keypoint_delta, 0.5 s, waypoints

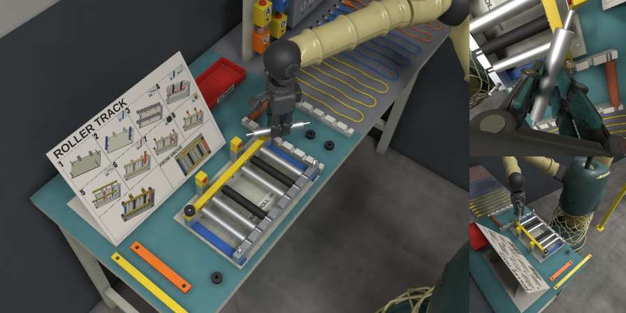R 113 1026 821, 3 100 -2, -22 3 98, 22. Base. Camera 1151, 0 82 58, 100 0 0

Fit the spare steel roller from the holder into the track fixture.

R456500394486500504530500480 B499500500
